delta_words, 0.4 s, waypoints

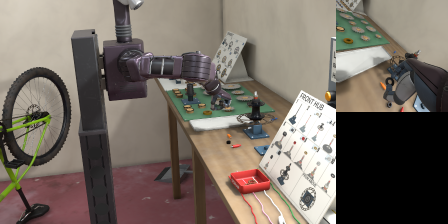R 177 545 1696, -10 98 18, 86 -1 51, 9, tips 15 23 91, 15 53 92, 5 36 57, -8 35 51, -18 34 46. Base. Camera 673, -2 30 95, 100 6 0

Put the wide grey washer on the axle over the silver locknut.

R right 85 up 67 away 19 tipaway 0 close 4t500502499i501496498m500500500r500500500l500500500 B500500500
